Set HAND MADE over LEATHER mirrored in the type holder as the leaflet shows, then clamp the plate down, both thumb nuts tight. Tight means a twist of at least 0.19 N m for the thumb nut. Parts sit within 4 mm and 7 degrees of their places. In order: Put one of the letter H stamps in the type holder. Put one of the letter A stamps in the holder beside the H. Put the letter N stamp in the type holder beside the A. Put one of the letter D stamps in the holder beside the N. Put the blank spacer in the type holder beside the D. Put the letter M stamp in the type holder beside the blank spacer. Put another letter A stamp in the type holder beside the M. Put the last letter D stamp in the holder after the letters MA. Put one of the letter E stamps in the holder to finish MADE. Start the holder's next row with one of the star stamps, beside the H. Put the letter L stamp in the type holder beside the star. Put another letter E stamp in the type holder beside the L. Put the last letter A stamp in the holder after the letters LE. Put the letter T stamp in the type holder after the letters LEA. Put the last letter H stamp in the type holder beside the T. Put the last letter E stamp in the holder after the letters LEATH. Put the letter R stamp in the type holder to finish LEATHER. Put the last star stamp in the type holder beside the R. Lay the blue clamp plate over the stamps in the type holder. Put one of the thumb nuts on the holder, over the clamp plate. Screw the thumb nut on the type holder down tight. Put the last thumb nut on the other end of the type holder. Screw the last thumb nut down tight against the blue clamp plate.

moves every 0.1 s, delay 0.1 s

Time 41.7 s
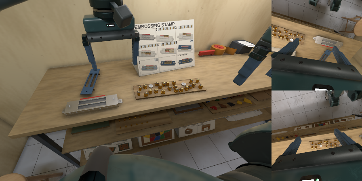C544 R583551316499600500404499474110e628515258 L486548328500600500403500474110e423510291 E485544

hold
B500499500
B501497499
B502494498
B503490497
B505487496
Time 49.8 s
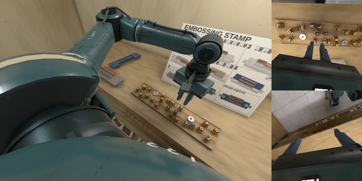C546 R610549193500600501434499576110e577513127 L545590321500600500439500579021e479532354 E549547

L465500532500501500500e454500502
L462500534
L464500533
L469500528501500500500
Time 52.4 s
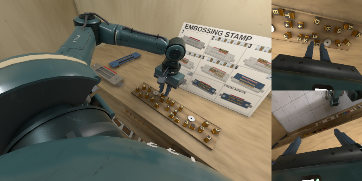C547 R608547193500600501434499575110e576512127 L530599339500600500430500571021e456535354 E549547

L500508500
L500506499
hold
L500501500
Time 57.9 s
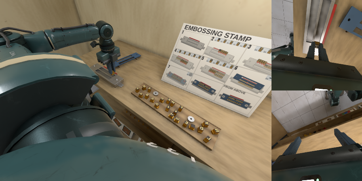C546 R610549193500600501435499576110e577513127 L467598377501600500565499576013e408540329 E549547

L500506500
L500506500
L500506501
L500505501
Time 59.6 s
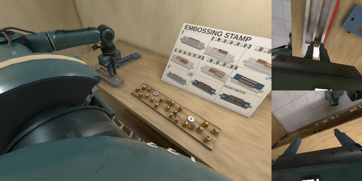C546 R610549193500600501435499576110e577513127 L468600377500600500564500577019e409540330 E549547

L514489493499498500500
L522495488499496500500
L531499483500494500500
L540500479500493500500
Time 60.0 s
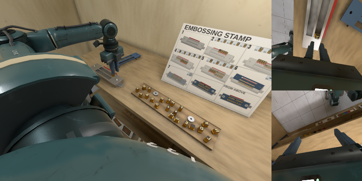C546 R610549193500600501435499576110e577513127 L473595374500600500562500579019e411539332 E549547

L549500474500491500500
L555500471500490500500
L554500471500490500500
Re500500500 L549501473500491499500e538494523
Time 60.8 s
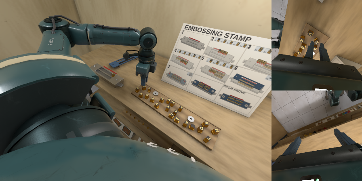C546 R610549193500600501435499576110e577513127 L512597353500600500541501591019e437536350 E549547

L507505496
hold
L501500500500500500500
hold
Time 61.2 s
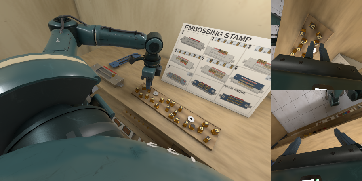C546 R610549193500600501435499576110e577513127 L516599350501600500538500592019e441537351 E549547

hold
L499502500
L499506500
L500509500500500501500
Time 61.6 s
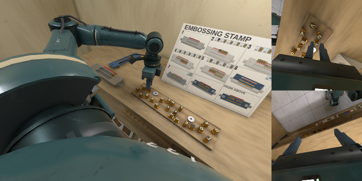C546 R610549193500600501435499576110e577513127 L516599350501600500538500593019e441537351 E549547

L500509500
L500508500
L500507500
L500505500
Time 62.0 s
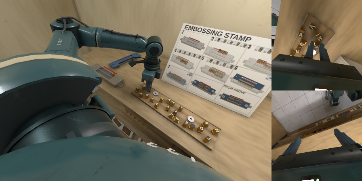C546 R610549193500600501435499576110e577513127 L516603350500600500538501593019e442538351 E549547

hold
hold
L500500500500500500481
hold
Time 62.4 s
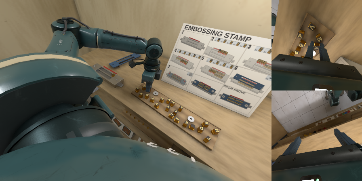C546 R610549193500600501435499576110e577513127 L516604350500600500538500593019e442538351 E549547

hold
hold
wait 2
L500494500
L500488500
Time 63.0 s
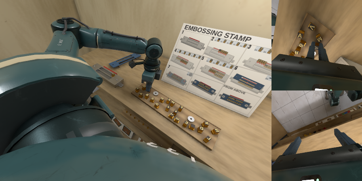C546 R610549193500600501435499576110e577513127 L516604350500600500538500593013e442538351 E549547

L500482500
L499478500
L495478503500501500500
L490482506500502500500
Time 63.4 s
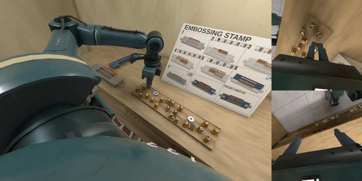C546 R610549193500600501435499576110e577513127 L516597350500600500538500593013e441537351 E549547

L480489511500503500500
L470496517500505500500
L459499524500507500500
L450500529500508500500
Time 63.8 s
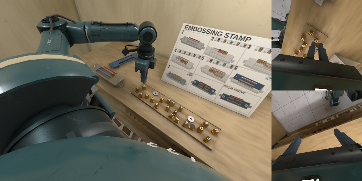C546 R610549193500600501435499576110e577513127 L508592355500600500543500590013e433536348 E549547

L445500532500508500500
L443500533500509500500
L444501532501509500500
Re500500500 L447502530501509501500e478507479
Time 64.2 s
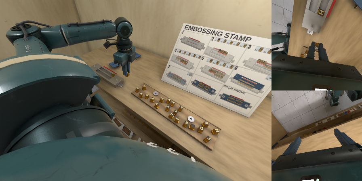C546 R610549193500600501435499576110e577513127 L485592369501600499554500584013e416538337 E549547

L455505526501508501500
L465508521500506500500
L476509514500504500500
L486507508
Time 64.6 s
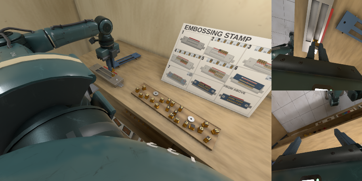C546 R610549193500600501435499576110e577513127 L465594380501600500563500578013e409540330 E549547

L494503504501501501500
hold
hold
hold
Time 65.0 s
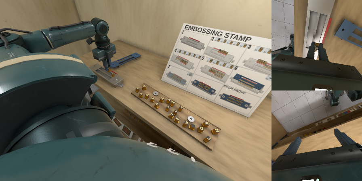C546 R610549193500600501435499576110e577513127 L461596382500600500565500576013e408541329 E549547

L502501498
L504502497
L504502497
L504502497
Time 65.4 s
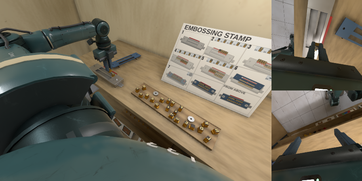C546 R610549193500600501435499576110e577513127 L462596381500600500565500576013e408540329 E549547

L504502497
L503503497
L502505499
L500506500
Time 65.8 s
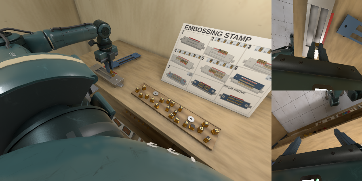C546 R610549193500600501435499576110e577513127 L464598380500600500565500576013e408540329 E549547

L500505500
L500505500
L500505500
L500505500
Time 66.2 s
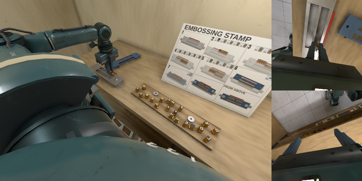C546 R610549193500600501435499576110e577513127 L464600380500600500564500576013e408540329 E549547

L500505500
L501504499
L502503498
L502502499
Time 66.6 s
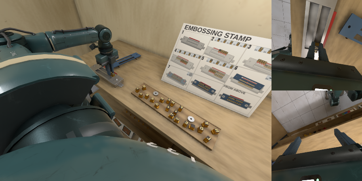C546 R610549193500600501435499576110e577513127 L464602380500600500564500576013e408540329 E549547

hold
hold
L501501499500500500510
L501501499500500500506
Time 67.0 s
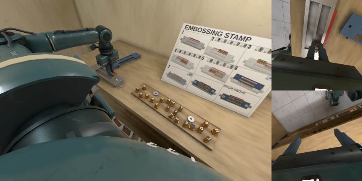C546 R610549193500600501435499576110e577513127 L464603380500600500564500576013e409540329 E549547

L500500500
L499493500
L500486500
L504484497500501499500
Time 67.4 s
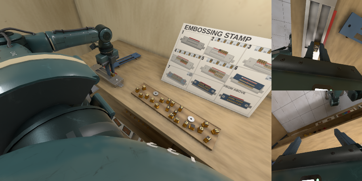C546 R610549193500600501435499576110e577513127 L464601380500600500565500576019e408540329 E549547

L509485494500502500500
L518490487500504500500
L528495479500506500500
L538499471499509500500
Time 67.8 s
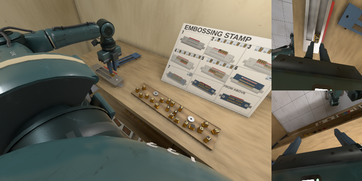C546 R610549193500600501435499576110e577513127 L470595376500600501568499573019e409540330 E549547

L547500465499511500500
L551500462500511500500
L553500461500512500500
L553500460499512500500
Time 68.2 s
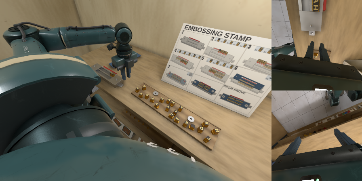C546 R610549193500600501434499576110e577513127 L490595360500600501579500562019e417539337 E549547

Re500500500 L553500460499512500500e544493527
L553500460500512499500e550490525
L553499461500512499500
L553500460499512500500
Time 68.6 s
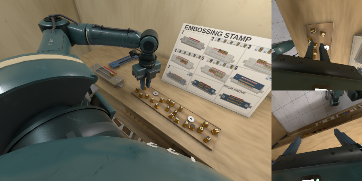C546 R610549193500600501435499576110e577513127 L514595343500600501589500546019e436536349 E549547

L553500460499512500500
L553500460500512499500e567496507
L553500460500512499500e569495500
L553500461500512499500e567495494
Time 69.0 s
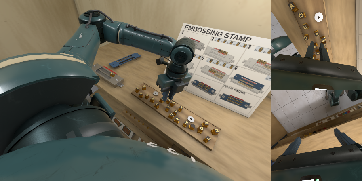C546 R610549193500600500435499576110e577513127 L537595325500600500596500529019e464534355 E549547

L553500461500512499500
L553500461499512500500
L551501462499512500500
L545504467500511499500
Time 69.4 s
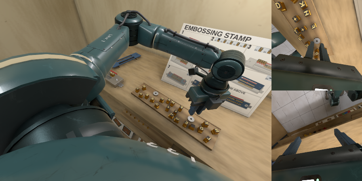C546 R610549193500600501435499576110e577513127 L560595308499600499599501511019e494533350 E549547

L537507473500508499500e538502478
L527508482500506499500
L517507489500504499500
L508505495
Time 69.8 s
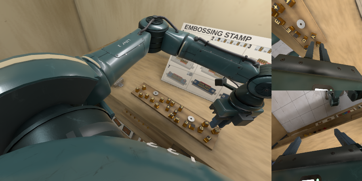C546 R610549193500600501435499576110e577513127 L574598297499600500600501500019e512534341 E549547

hold
hold
hold
hold
L501503500
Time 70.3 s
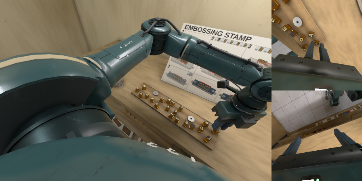C546 R610549193500600501435499576110e577513127 L575599296500600499600500499019e514535339 E549547

L501507500500499500500
L500509500
L500509500
L500508500
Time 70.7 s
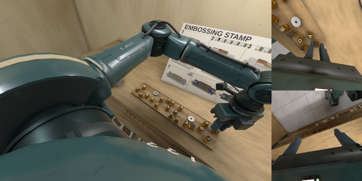C546 R610549193500600501435499576110e577513127 L575602296500600499600500500019e514536339 E549547

L500506500
L500503500
hold
L500501500500500500481
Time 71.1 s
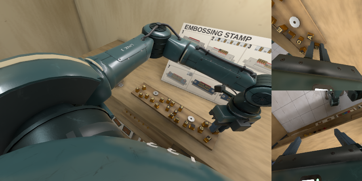C546 R610549193500600501435499576110e577513127 L575604296500600499600500500019e514538339 E549547

hold
hold
hold
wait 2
L500495500
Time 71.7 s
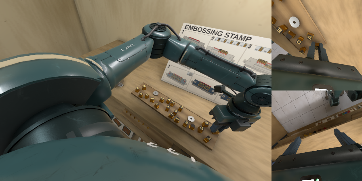C546 R610549193500600501435499576110e577513127 L575604296500600499600500500013e514538339 E549547

L500488500
L500481500
L499478501
L496479503500499500500
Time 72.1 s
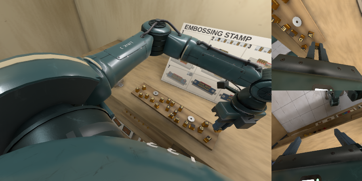C546 R610549193500600501435499576110e577513127 L575598296500600499600500500013e514536339 E549547

L492481506500498500500
L485488512500496500500e483489511
L477496518500495500500
L467499524500493500500
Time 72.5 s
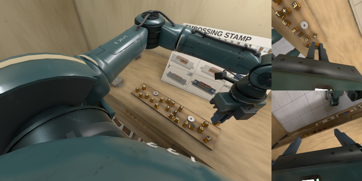C546 R610549193500600501435499576110e577513127 L570592300500600500600500504013e509531342 E549547

L459500530500491500500
L453500535500490501500
L449500538500489501500
L447500540500488501500e434499514
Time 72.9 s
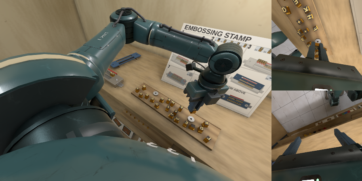C546 R610549193500600501435499576110e577513127 L552592314501600500598500518013e490532351 E549547

L447500540500489501500
L447500540500489501500
L447500541500488500500
L447500541500488500500
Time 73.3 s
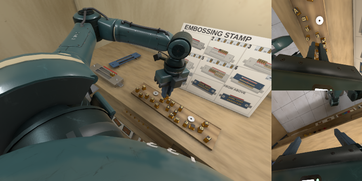C546 R610549193500600501435499576110e577513127 L529592331501600500594500535013e461532355 E549547

L446500540500489501500
L446500540500489501500
L447500540500488501500
L447500540500488501500
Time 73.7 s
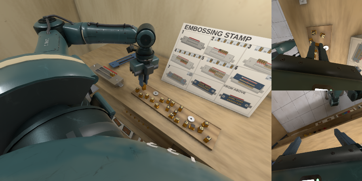C546 R610549193500600501435499576110e577513127 L506592349501600499586500551013e433536348 E549547

L447500540501489500500
L447500541501489500500
L448500540500489501500
Re500499500 L452501536500489501500e482506482
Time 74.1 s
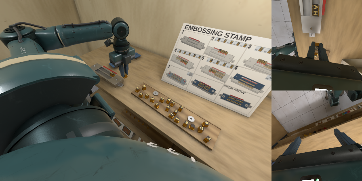C546 R610549193500600501435499576110e577513127 L483592366501600500576499565013e415539336 E549547

L457503532501490500500
L465505527501492500500
L472508521500494501500
L482508515500496501500
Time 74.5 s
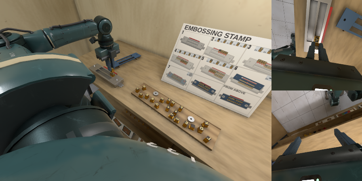C546 R610549193500600501435499576110e577513127 L465594379501600500567500574013e409541330 E549547

L489507509
L495504504
hold
hold
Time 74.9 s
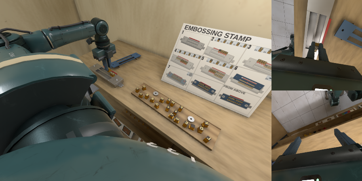C546 R610549193500600501435499576110e577513127 L461596383500600500565500576013e408541329 E549547

hold
L500502500
L500504500500499499500
L500506500
L500506500
L500505500
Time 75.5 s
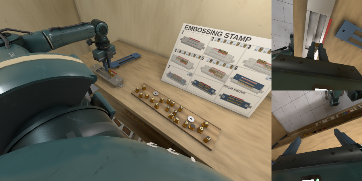C546 R610549193500600501435499576110e577513127 L461598383501600500564500577013e408541329 E549547

L500505500
L500506499
L500506500
L500505500
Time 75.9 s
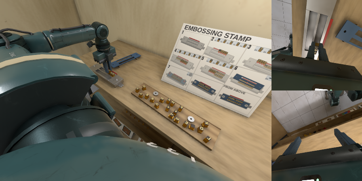C546 R610549193500600501434499576110e577513127 L461600383501600500564500577013e408541329 E549547

L501504499
L502503498
L502502499
L501502500
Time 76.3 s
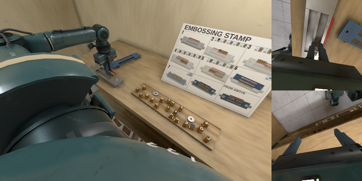C546 R610549193500600501435499576110e577513127 L461602382501600500564500577013e408540329 E549547

hold
hold
L501501500500500500510
L501501500500500500506
hold
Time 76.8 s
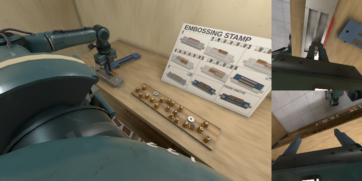C546 R610549193500600501435499576110e577513127 L461603382501600500564500577013e408540329 E549547

hold
L499497500
L499490500
L501484498
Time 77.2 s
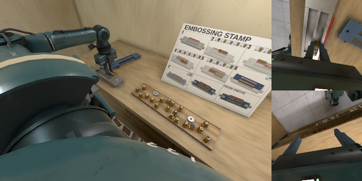C546 R610549193500600501435499576110e577513127 L461602382501600500564500577019e408540329 E549547

L505484496500498500500
L510488492500494500500
L517493485500490500500
L525497477500485500500
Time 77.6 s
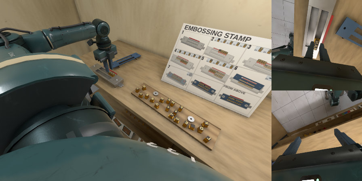C546 R610549193500600501435499576110e577513127 L464596380501600500561499579019e408540329 E549547

L534499470500481500500
L541500465500477500500
L545500461499474500500
L547500458499472500500
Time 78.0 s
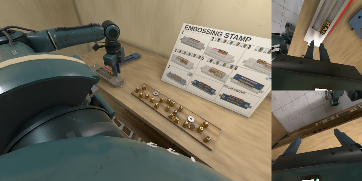C546 R610549193500600501435499576110e577513127 L478595368500600501537499593019e411539332 E549547

L548500457499471500500
L548500457499471500500
Re500501500 L548500457500471499500e542493527
L547500458500472499500
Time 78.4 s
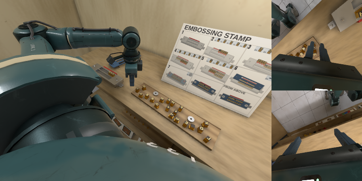C546 R610549193500600501435499576110e577513127 L498595350500600500496500600019e423538342 E549547

L544500462500474500500
L540504465499477500500
L533506472499481499500
L524508479499485499500
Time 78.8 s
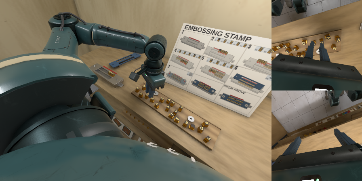C546 R610549193500600501435499576110e577513127 L517596333499600501459499591019e445535352 E549547

L515507487500490499500
L509505493500495500500
L503503497500498500500
hold
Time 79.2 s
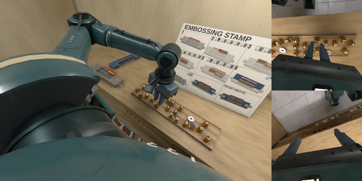C546 R610549193500600501435499576110e577513127 L525599326500600500445500583019e456535355 E549547

hold
hold
hold
L500503501
L500507501
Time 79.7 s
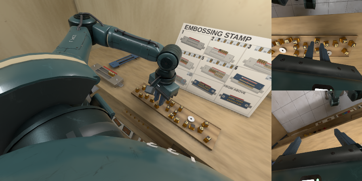C546 R610549193500600501435499576110e577513127 L525599326500600500444500583019e456535355 E549547

L500509501
L500509500
L500508500
L500506500
